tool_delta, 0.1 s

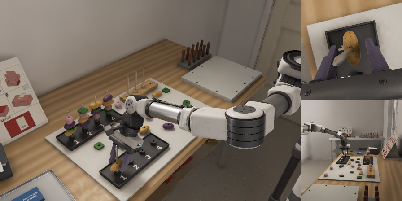R -80 757 671, -28 91 -32, -76 0 65, 45. Base. Camera 1643, 3 58 81, 100 -5 0

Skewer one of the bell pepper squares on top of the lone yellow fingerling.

R498500485500500500504 B500500500
